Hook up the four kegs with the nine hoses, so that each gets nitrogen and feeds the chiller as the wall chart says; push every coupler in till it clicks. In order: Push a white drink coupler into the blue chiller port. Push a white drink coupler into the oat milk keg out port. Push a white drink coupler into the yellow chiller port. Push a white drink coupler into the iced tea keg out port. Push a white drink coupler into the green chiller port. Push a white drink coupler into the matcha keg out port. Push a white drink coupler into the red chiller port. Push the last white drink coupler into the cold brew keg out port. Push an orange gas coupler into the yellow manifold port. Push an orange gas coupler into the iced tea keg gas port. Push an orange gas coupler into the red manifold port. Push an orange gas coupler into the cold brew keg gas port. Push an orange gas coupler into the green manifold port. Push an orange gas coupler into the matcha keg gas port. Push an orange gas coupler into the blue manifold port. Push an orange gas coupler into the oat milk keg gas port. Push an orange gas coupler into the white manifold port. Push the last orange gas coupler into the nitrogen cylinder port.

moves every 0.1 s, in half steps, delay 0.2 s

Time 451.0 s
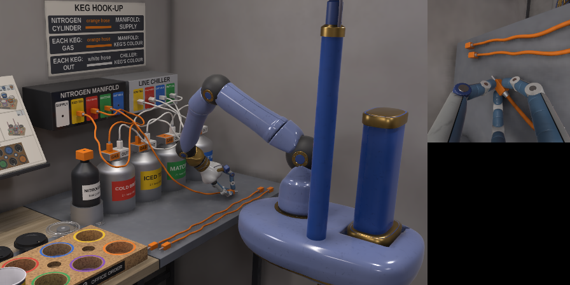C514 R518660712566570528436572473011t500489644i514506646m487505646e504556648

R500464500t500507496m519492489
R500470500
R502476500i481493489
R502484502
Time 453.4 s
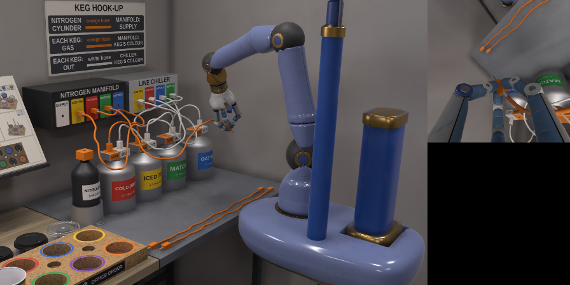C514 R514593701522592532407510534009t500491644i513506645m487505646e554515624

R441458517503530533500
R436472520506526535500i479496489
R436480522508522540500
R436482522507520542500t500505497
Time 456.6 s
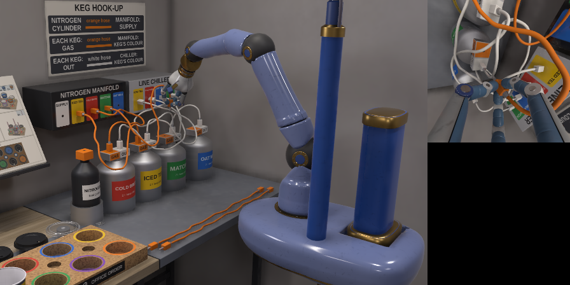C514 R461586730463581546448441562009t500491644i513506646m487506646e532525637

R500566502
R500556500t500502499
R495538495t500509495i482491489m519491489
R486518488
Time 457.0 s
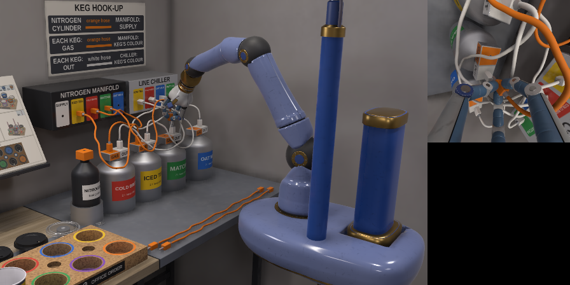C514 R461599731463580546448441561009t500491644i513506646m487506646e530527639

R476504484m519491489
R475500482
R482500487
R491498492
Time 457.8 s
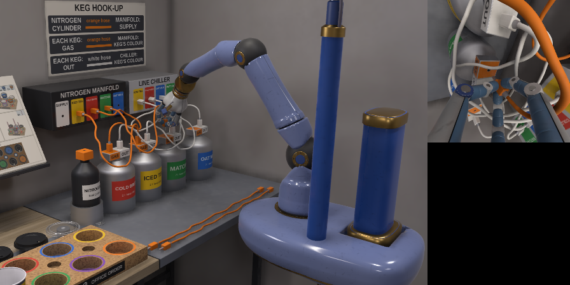C514 R456602728463580546448441561009t500491644i513505645m487505646e528528638

R498508500502500500500
R498516498
R499520496502500500500
R498518498504500501500
R498514498
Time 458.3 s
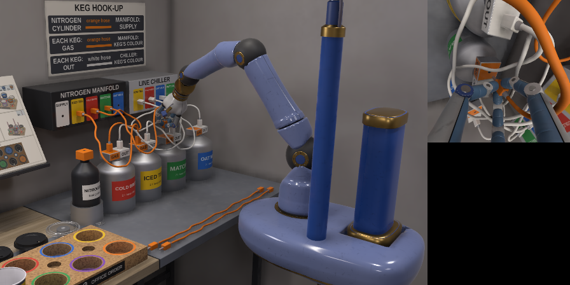C514 R456604728463580547448440561009t500491644i513505645m487505646e527528638

R498510498
hold
hold
hold
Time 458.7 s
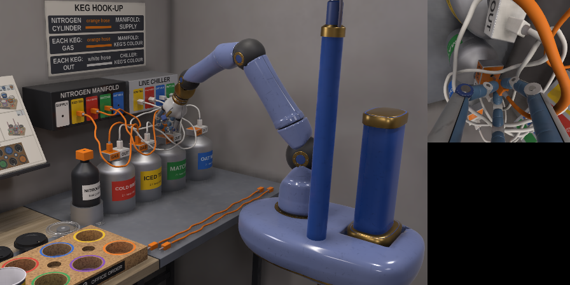C514 R456606727462579549448439560009t500491644i513505645m487505646e527529637

R500500502496500497500
R500500502492500497500
R500504500
R500508500
R500512500
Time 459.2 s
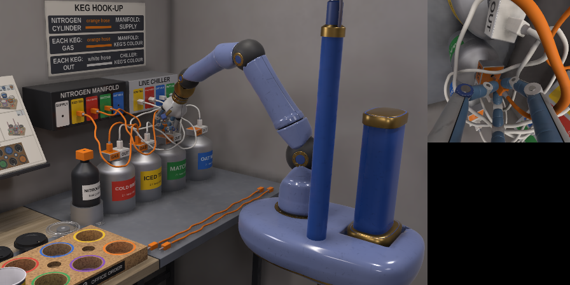C514 R456606727463581546448441562009t500491644i513505645m487505646e526529638

R500512500
R500508500
hold
hold
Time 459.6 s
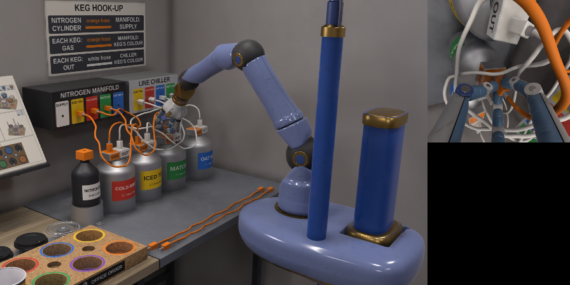C514 R456608727463581546448441562008t500491643i513505645m487505646e526529639

R498508502496500497500t500515490i473487481m528486480
R498512502t500521486i467483473m534483472
R497516504495500495500t500521486i466483472m534482471
R498520502t500520486
R497520504496500497500
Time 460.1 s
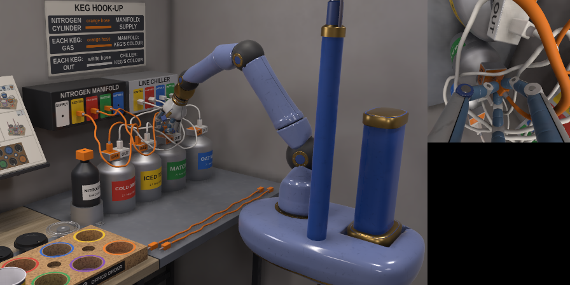C514 R456608727464582545447442562007t500493643i513505645m487505645e526530639

R497524504496500497500m534482471
R497526504
R497528504
hold
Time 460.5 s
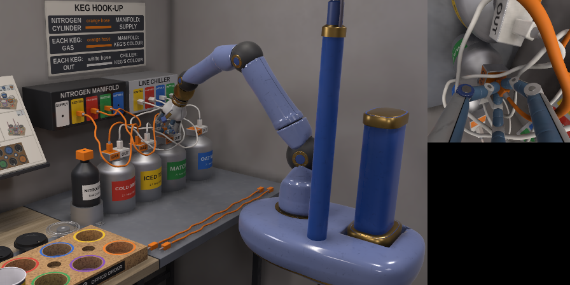C514 R456610727465583543446444564006t500494642i513506645m488505645e525531641

hold
hold
hold
hold
hold
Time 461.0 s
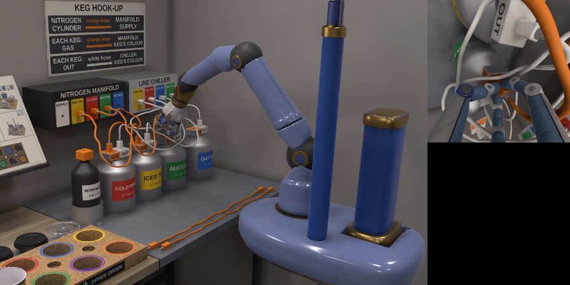C514 R456611727465583543446444564006t500494641i512506645m487505645e525531641

hold
hold
hold
hold
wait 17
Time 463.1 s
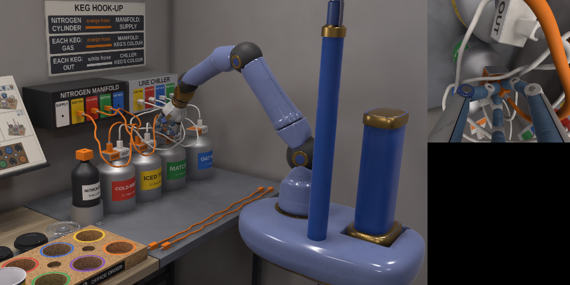C514 R456611728465583543447444564006t500495641i512506645m487505645e525531641

hold
hold
hold
hold
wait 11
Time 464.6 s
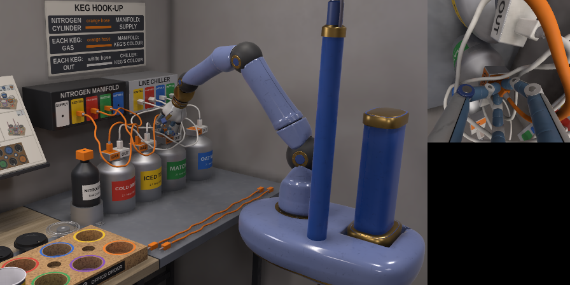C514 R456611728465583543447444563005t500495641i512506645m487505645e525531641

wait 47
R496512499t500517488
R496508499t500510493i474485480m528486480
R496508499t500496501i490495494m511496494
R498506498t500485505i504503501m496505501
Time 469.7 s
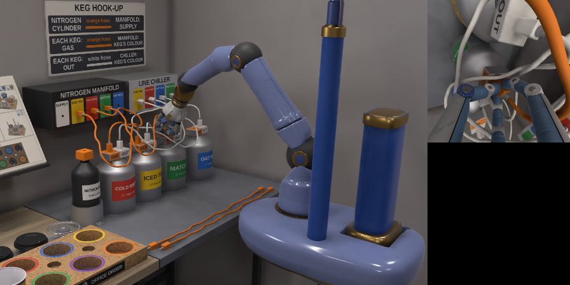C514 R456611728465583543446445564005t500495641i512506645m487505645e525531641

R503498494t500483505i507505501m494507501
R506488489498500498500t500484505i508505502m494507501
R513470482i508504502m495506501
R518452475t500495502i506502502m500501500
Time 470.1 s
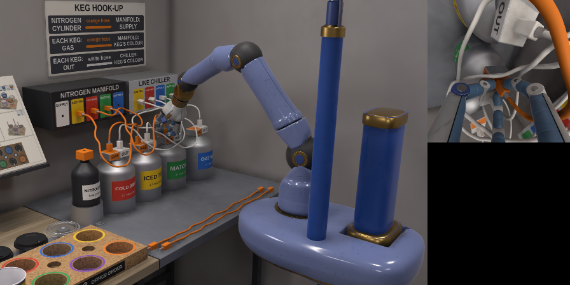C514 R457610727466584542446445564022t500481645i515510645m482510646e525531640

R523426473t500501500i505501502
R525404474t500503500m502498500
R530390475501496494500
R542392477504492488500t500502500i499499500
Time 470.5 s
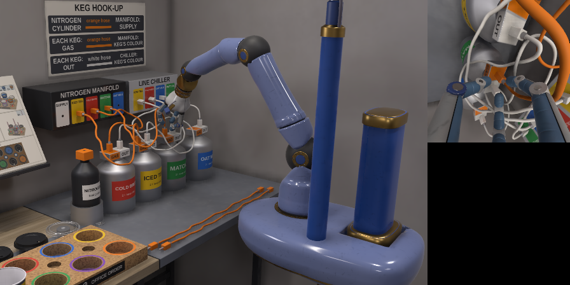C514 R461596721466584542446446564029t500477647i521512648m482511646e533525634

R571416477508484477500i497499499
R595446477511476467500
R605474479509472459500i497499499
R600490482505472454500
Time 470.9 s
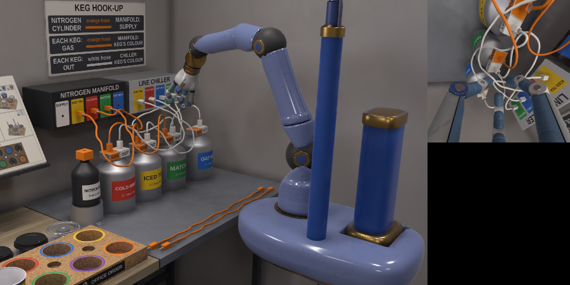C514 R475579716473586543432451554026t500479647i519511647m482511647e545518628

R592498485500474451500
R583498485496474449500
R579498487492474450500
R577500488492474450500
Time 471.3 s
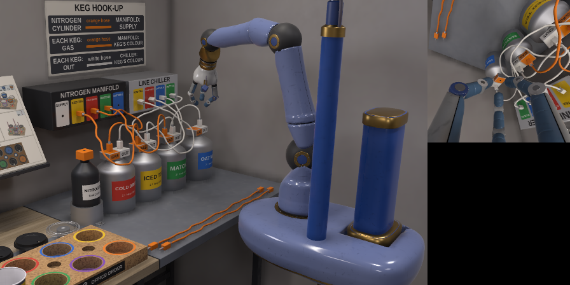C514 R495578713494591541410477538025t500479647i518511647m482511647e552516626

R579506489492474452500
R581514491491472454500
R580528493493468456500
R580544497495464459500
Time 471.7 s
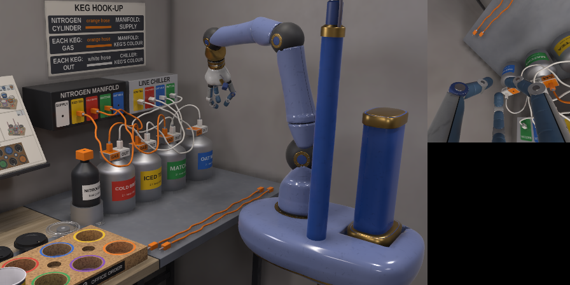C514 R509579710513592537403506522025t500479647i518511647m482511647e553516625

R570566503496460461500
R562582508498458465500
R553594513500456465500
R550600514500456465500
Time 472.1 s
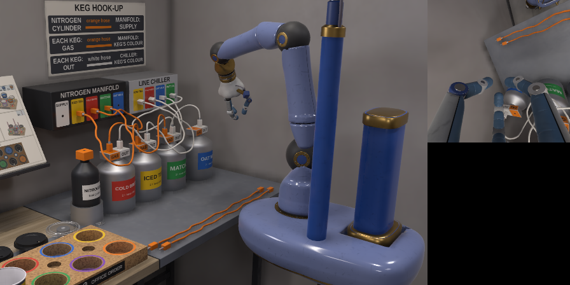C514 R526592710529587541407536491025t500479647i518511647m482510647e557515624

R550606514498458465500
R550608514496460465500e447514516
R550612514494462465500e425522524
R548614514492466464500
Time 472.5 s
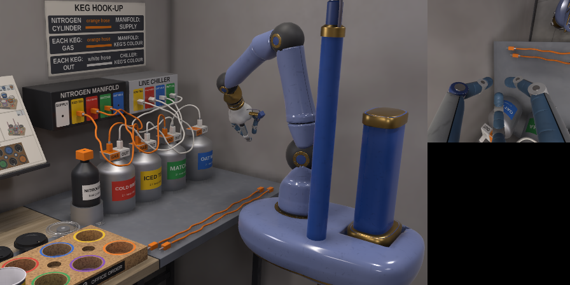C514 R537613714537579549426557464025t500479647i518511647m482510647e550517627

R540618517491474468500
R528620517490480472500
R510622516495488483500
R494618513
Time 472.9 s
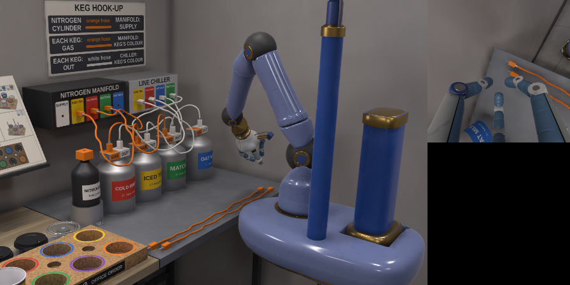C514 R545637717545573552450569447025t500479647i518511647m482510647e528528636

R489592508
R491558505
R495528503
hold
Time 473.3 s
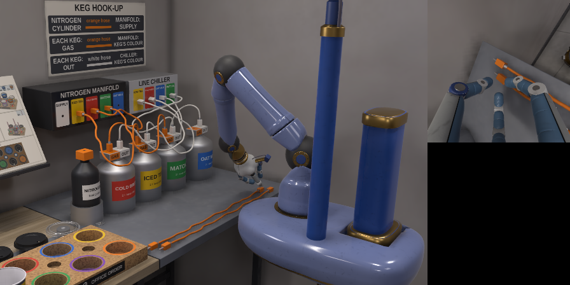C514 R544655720546571553453570446025t500479647i518511647m482510647e513541642

hold
hold
R509500510496498501500
R515504519493498503500
R520510526493498505500
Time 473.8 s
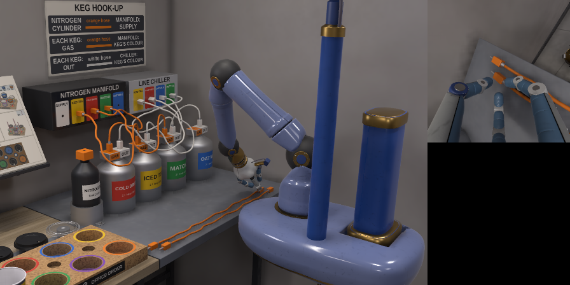C514 R544657720545572553453570446025t500479647i518511647m482510647e511544644

R518514525
R514516516498498502500
R507518509
R502516502
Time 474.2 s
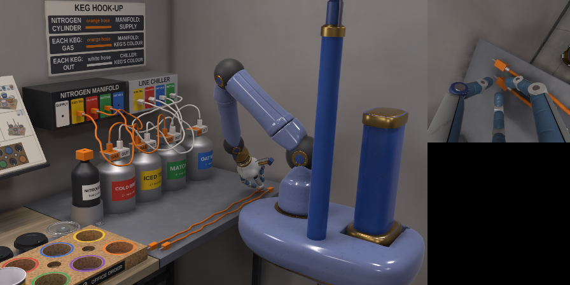C514 R548660725543575550452566443025t500479647i518511647m482510647e512546649

R500514500
R500510500
hold
hold
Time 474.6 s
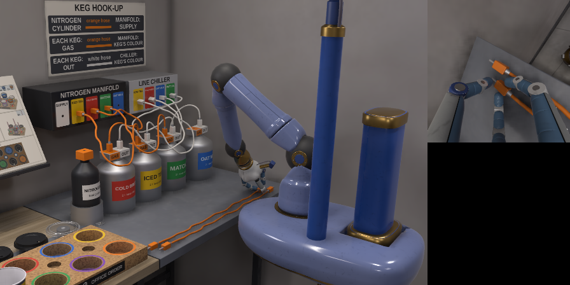C514 R548663725543575551452566442024t500479647i518510646m482509646e510549650

hold
Ri500502501m500502501
Rm500503501
R502500502i500503501
Rt500504500i498501501m502501501
Rt500503499i498500499m502500499
R500502500t500507497i491496496m508496496
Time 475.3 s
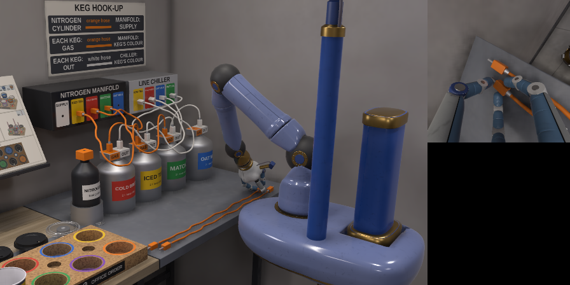C514 R548663725543575550452566442024t500479647i517509647m483509646e510549650

Rt500512494i484492492m515492492
Rt500514493i481490489m518490490
hold
Rt500507497i483493491
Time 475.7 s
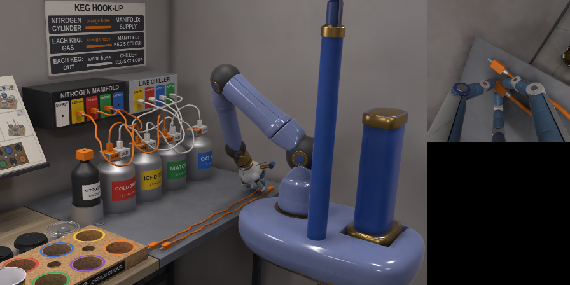C514 R548663725543575550452566442011t500489643i513506645m486506645e510549650

hold
hold
R500492500t500506497m517493491
R500482500t500507497
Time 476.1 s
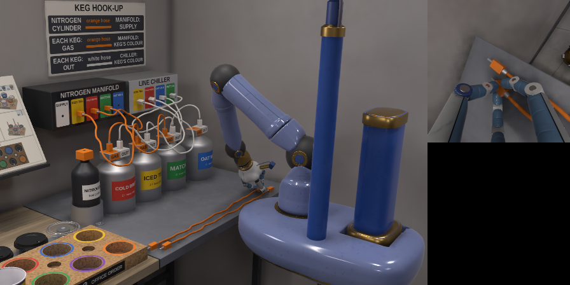C514 R548663725543575551452566442009t500491643i513505645m487505645e510549650

R502470500
R500462502i483493490
R500460502
R500464500
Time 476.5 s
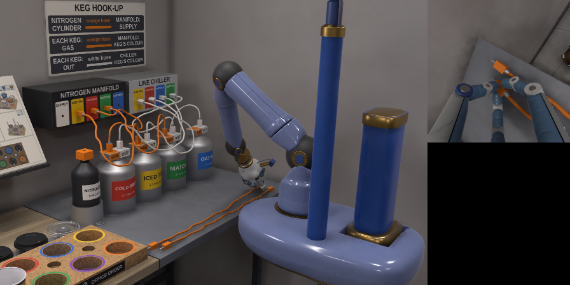C514 R548660725543575551452566442009t500491643i513505645m487505645e513546649

R500470500
R500476500
R500486500
R500494500
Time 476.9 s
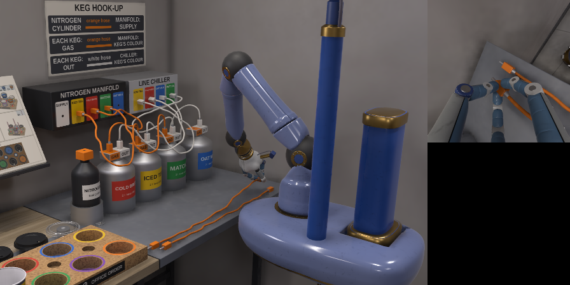C514 R548652725543575550452566442009t500491643i513505645m487505645e519538648

hold
hold
R502500500
hold
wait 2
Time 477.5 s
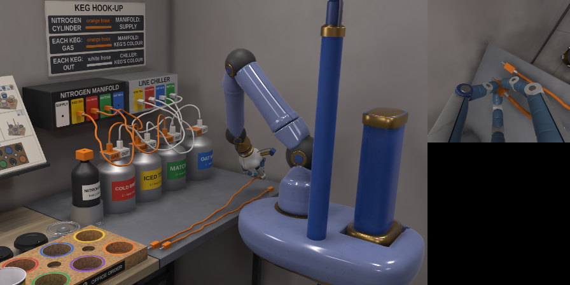C514 R548650726543575550452566442009t500491643i513505645m487505645e521537648

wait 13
R487476492
R474450484500498500500
R464424474498492502500
R460410469492484499500
R455404466488476496500
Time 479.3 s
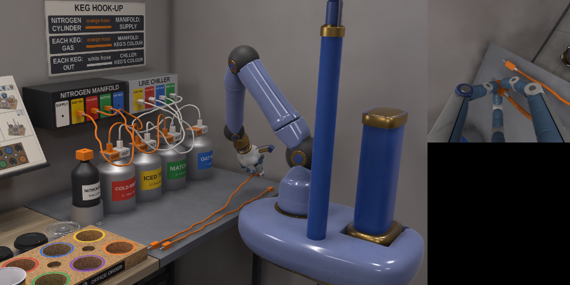C514 R545644723542575551453566441009t500491643i513505645m487505645e528530643

R455402466485474495500
R453402468481472491500
R453402468480470489500
R453404468478468488500
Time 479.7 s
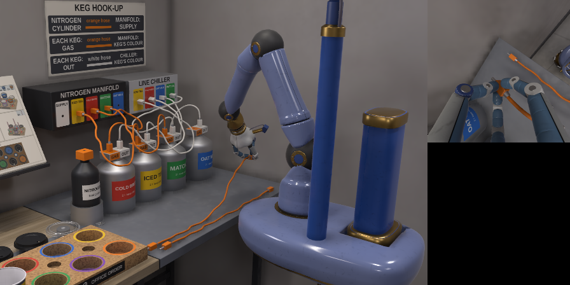C514 R535624716535579550465561429008t500492643i513505645m487505645e546519632

R453402466476466488500
R451404468476464486500
R446408469476464488500
R436416471477462490500
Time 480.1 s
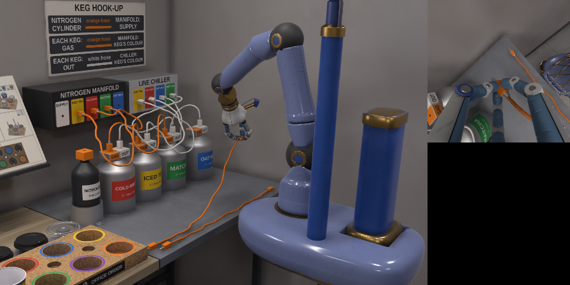C514 R526604709531584545489550414008t500492643i513505645m486505645e555515626

R425426474481458493500
R414440480488456500500
R407454485493456507500
R407466489498456510500
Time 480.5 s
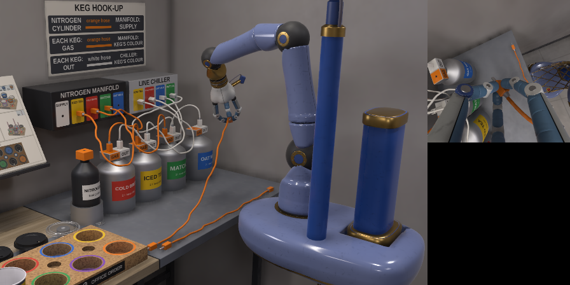C514 R511588703524588541517538409008t500492643i513505645m486505645e556515625

R406472491504454513500
R406474491508456515500
R408474491510458516500i483492491m518493490
R406474491514458516500
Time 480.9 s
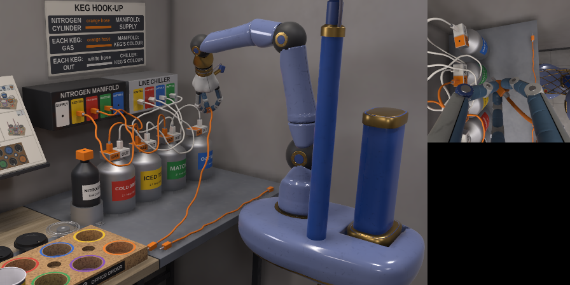C514 R491581701504589545542540419008t500492643i513506645m486505645e554516624

R404474490517458517500
R406474491521460520500
R406474491523464520500
R405478497527466521500
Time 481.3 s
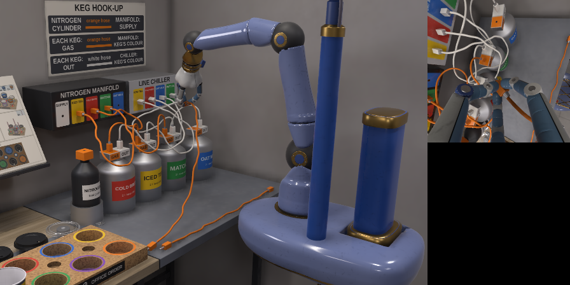C514 R471575699480583552559552438008t500492643i513505645m486505645e552516624

R404482507529468521500
R401488520527472521500
R401492537524478516500
R403500551516486511500
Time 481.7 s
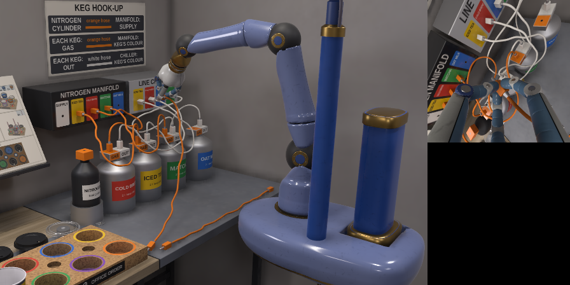C514 R451570699457569558563569464008t500492643i513505645m486505645e547517625

R409504558e419540537
R431504550
R456502533t500506497i483492490m519494490
R481500517
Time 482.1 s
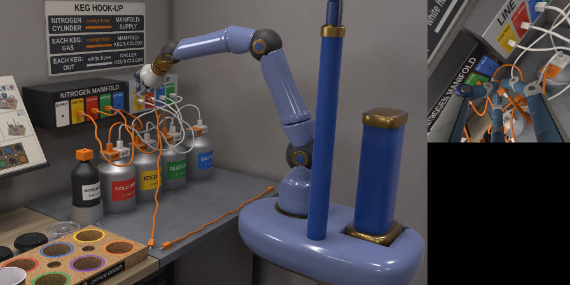C514 R431570709449561560561575476008t500492643i513505645m486505645e532524633

hold
hold
R500498500500500502500m519494489
hold
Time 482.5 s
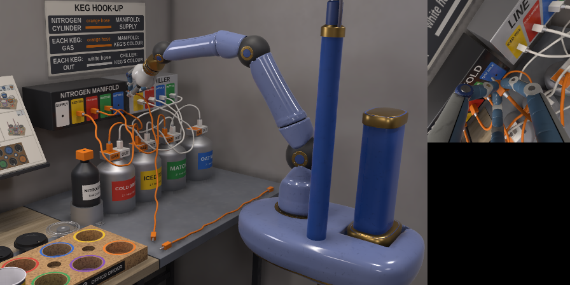C514 R427570712448561561561576476008t500492643i513505645m486505645e530526635

hold
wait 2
R502500500
hold
hold
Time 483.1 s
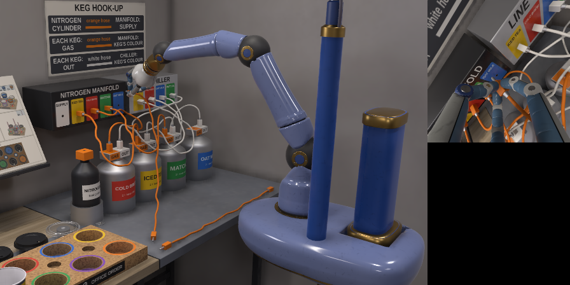C514 R427570712448560560560576476008t500492643i513505645m487505645e530526634

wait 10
Rt500505497
Ri482492489
hold
hold
hold
hold
hold
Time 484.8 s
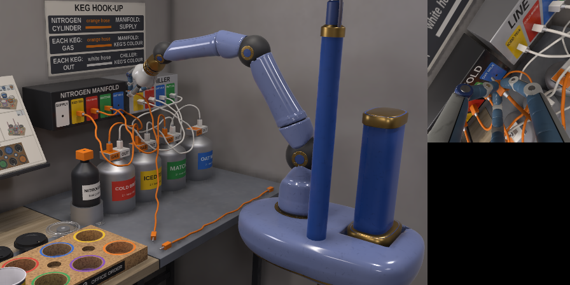C514 R427570712448560560560576476008t500491643i513504645m487505645e530526634

hold
Ri482493489
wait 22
Rm520495489
hold
Rt500505498
hold
hold
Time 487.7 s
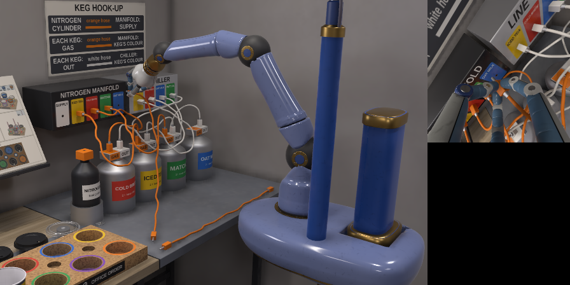C514 R427570712448560560560576476008t500492643i513504645m487505645e530526634

hold
hold
Rm519494489
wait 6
Ri481494489
hold
hold
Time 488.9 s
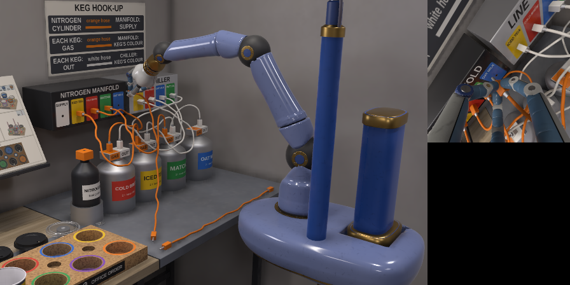C514 R427570712448560560560576476008t500492643i513504645m487505645e530526634

hold
hold
hold
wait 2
Rm520494489
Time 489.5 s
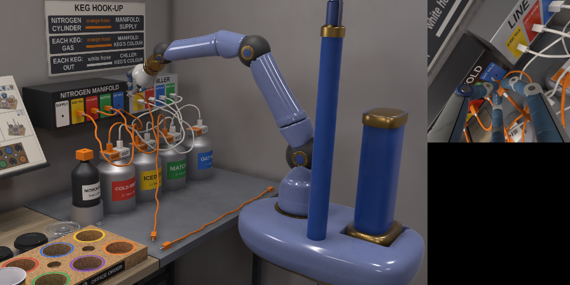C514 R427570712448560560560576476008t500492643i513505645m487505645e530526634

Ri482493489
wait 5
R491504505
R484510512498500500500
R475518516496500501500
R475524518493500503500
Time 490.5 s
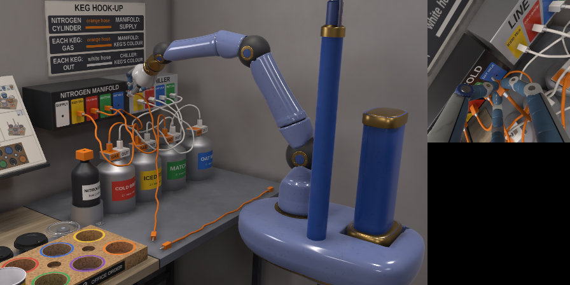C514 R426571713448560560560576476008t500492643i513505645m487505645e528527636

R477530517
R484536514t500504498
R491540507
R496540501
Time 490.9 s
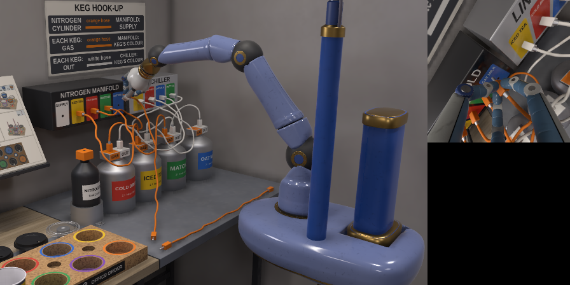C514 R421576716448562558560576473008t500492643i513505645m487505645e524531640

R498532498
R500520500
R502510500
hold
